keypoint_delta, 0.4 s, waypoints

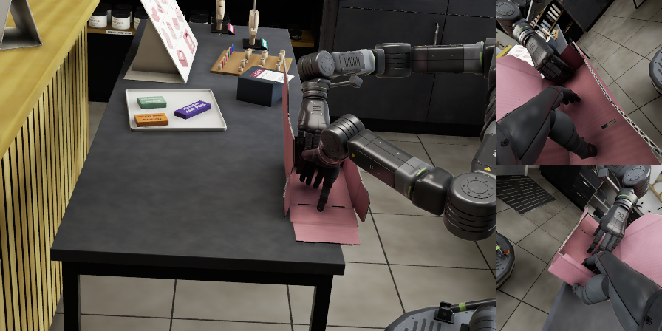R 228 787 1722, 0 100 0, 1 0 -100, 11, tips 16 41 122, 21 67 125, 4 67 124, -12 67 121, -27 68 109. L 215 798 1545, -17 99 2, 5 3 -100, 96, tips 15 10 122, 21 -97 126, 4 -106 125, -12 -107 121, -28 -103 103. Base. Camera 1614, 3 43 90, 100 -7 0

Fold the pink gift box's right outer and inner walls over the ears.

R499496500500499490499499511t503530483i499479493m501487496r500494498l500497500 L499519498502499513504501485t503498500i501505501m500499500r500500500l500498498 B500500500
